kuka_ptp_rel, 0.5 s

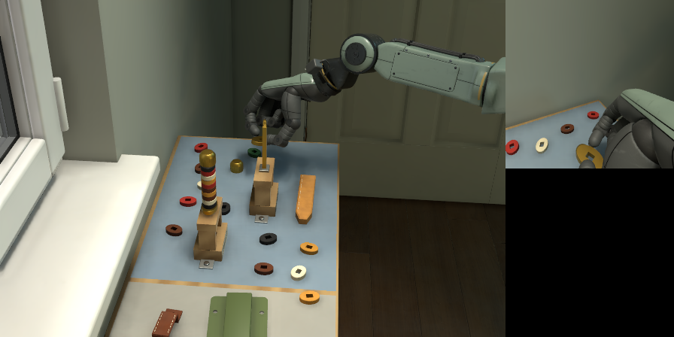R joints 8 -9 99 19 -46 21, 559 33 78, 22 49 -84, 91 -42 -1, 10, tips 22 34 130, 24 75 131, 8 52 79, -13 49 71. Torso joints 772. Camera 33 1152 813, 37 -76 -54, -90 -43 0

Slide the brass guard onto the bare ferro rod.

PTP_REL {A1 5.64, A2 7.77, A3 1.98, A4 21.92, A5 -27.39, A6 -28.17}
GRIP(0.0)
SET_middle({middle_x 0.0, middle_y 1.5, middle_z -2.4})
SET_ring({ring_x -1.0, ring_y 2.7, ring_z -2.8})
